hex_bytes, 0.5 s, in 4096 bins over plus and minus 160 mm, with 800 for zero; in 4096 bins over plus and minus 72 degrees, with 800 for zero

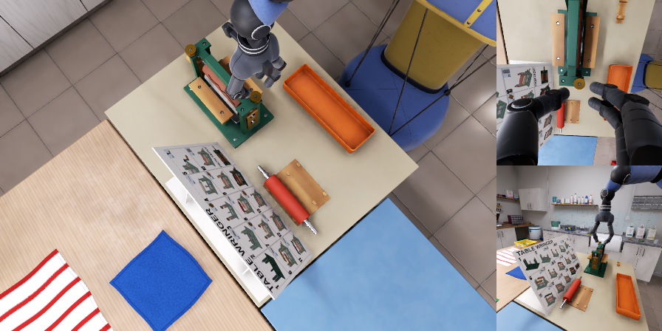R -10 843 414, 0 100 1, 77 -1 64, 34, tips 0 -29 176, 15 28 178, -15 28 178. Base. Camera 1107, -3 97 25, 100 3 0

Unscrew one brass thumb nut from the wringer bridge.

7FD807955800800800C70800800800800800800800800800800800800
